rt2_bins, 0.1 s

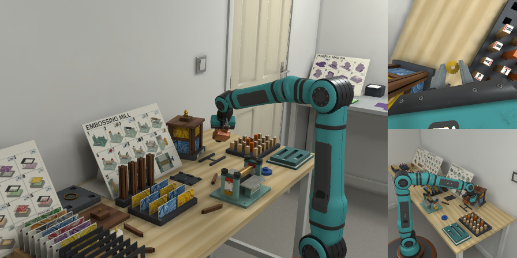R 623 -355 72, 25 -37 -90, -88 -47 -5, 31. Base. Camera -58 1508 756, 38 -87 -31, -91 -41 2

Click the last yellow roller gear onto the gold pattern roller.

0 113 141 130 150 125 121 254 128 128 128
